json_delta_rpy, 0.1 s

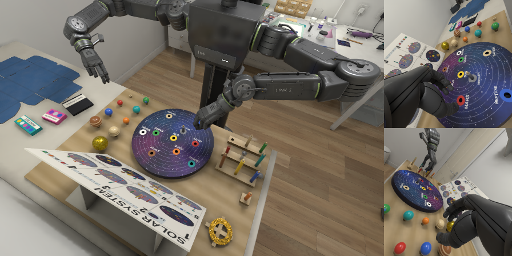R 453 -336 1012, 15 29 -95, 43 84 33, 30, tips 13 18 104, 20 60 105, 5 61 105, -8 34 55, -18 33 50. L 434 100 965, 2 -3 -100, -67 74 -3, 23, tips 13 -21 104, 20 -57 106, 5 -57 105, -8 -33 56, -18 -33 50. Base. Camera 847 221 1488, -57 -23 -79, -45 89 6

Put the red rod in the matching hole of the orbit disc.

{"left": {"position": {"x": 0.5, "y": 23.0, "z": -3.5}, "rotation": {"roll": 0.0, "pitch": -0.1, "yaw": 1.7}}}
